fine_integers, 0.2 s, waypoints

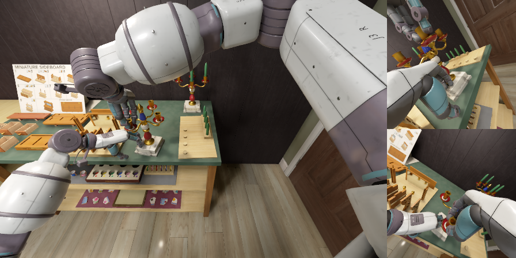R 733 10 225, 0 2 -100, 90 -43 -1, 13, tips 21 41 152, 34 76 154, 9 74 154. L 769 41 43, 13 -34 -93, -30 88 -36, 61, tips 22 -17 153, 30 -99 154, 6 -99 155. Base. Head -24 40. Camera 217 -35 561, 71 -32 -63, -41 -91 0
73253,1005,22495,-26378,-16726,-157,1290,2110,4145,15227,3425,7559,15396,930,7392,15385,76939,4069,4269,-4907,29777,-5497,6109,2154,-1729,15316,2966,-9860,15408,564,-9896,15451,0,0,0,-4220,6901

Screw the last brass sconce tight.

73607,1027,22315,-29344,-11045,15,0,2409,6381,14422,3232,6610,15104,862,6389,14969,76898,4053,2616,-4962,30115,-4965,5792,2153,-1669,15319,2964,-9883,15410,684,-9167,15535,-3,-9,-5,-4216,6902
